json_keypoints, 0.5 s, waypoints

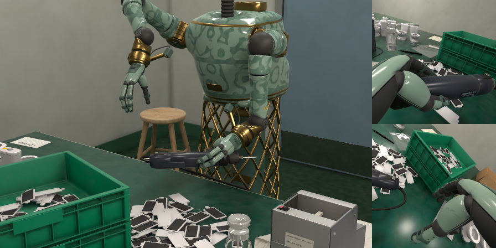R 470 -19 230, -6 15 -99, 100 8 -4, 71, tips 13 -2 105, 18 81 105, 3 81 105. L 466 197 112, 53 -68 -51, -81 -59 -5, 31, tips 12 -17 105, 16 -61 105, 2 -59 105. Camera 1559 1006 617, -75 -59 -29, -62 79 -1
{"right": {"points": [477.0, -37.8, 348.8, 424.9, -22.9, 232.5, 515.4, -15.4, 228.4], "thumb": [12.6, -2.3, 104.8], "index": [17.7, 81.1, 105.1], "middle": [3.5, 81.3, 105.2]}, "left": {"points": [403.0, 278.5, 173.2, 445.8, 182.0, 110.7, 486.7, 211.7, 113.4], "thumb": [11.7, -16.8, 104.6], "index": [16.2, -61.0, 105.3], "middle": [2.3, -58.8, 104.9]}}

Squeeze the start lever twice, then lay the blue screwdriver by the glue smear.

{"right": {"points": [491.3, -10.9, 291.8, 432.9, 16.9, 180.9, 522.7, 32.5, 175.1], "thumb": [12.8, -2.2, 104.4], "index": [17.7, 81.0, 104.9], "middle": [3.5, 81.5, 105.2]}, "left": {"points": [428.2, 228.7, 174.3, 442.2, 124.8, 113.2, 476.8, 134.6, 115.0], "thumb": [18.2, -53.0, 90.4], "index": [17.0, -36.2, 96.4], "middle": [3.5, -46.1, 100.2]}}
